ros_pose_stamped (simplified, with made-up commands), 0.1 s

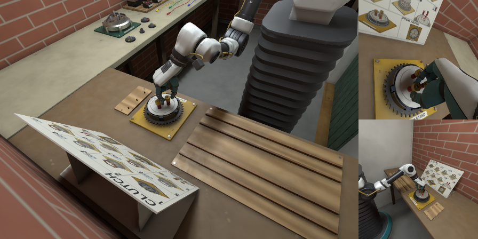R 518 -346 86, -1 0 -100, 78 -63 -1, 11, tips 15 29 124, 15 66 125, 7 45 63, -10 42 56, -22 42 51. Base. Camera 917 -18 558, -53 -38 -76, -52 85 -6
pose: {position: {x: 0.5176, y: -0.3460, z: 0.0861}, orientation: {x: -0.901, y: -0.433, z: 0.004, w: 0.003}}
gripper: {position: 0.0112}
thumb: {thumb_x: 0.0147, thumb_y: 0.0294, thumb_z: 0.1242}
index: {index_x: 0.0153, index_y: 0.0658, index_z: 0.1251}
middle: {middle_x: 0.0069, middle_y: 0.0453, middle_z: 0.0631}
ring: {ring_x: -0.0098, ring_y: 0.0419, ring_z: 0.0561}
little: {little_x: -0.0218, little_y: 0.0419, little_z: 0.0506}
base: {forward: 0.0000, left: 0.0000, turn_left: 0.000}

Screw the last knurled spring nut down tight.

pose: {position: {x: 0.5169, y: -0.3468, z: 0.0873}, orientation: {x: -0.781, y: -0.625, z: 0.000, w: 0.002}}
gripper: {position: 0.0115}
thumb: {thumb_x: 0.0147, thumb_y: 0.0277, thumb_z: 0.1241}
index: {index_x: 0.0153, index_y: 0.0645, index_z: 0.1250}
middle: {middle_x: 0.0069, middle_y: 0.0433, middle_z: 0.0701}
ring: {ring_x: -0.0099, ring_y: 0.0409, ring_z: 0.0622}
little: {little_x: -0.0208, little_y: 0.0399, little_z: 0.0556}
base: {forward: 0.0001, left: -0.0001, turn_left: 0.000}
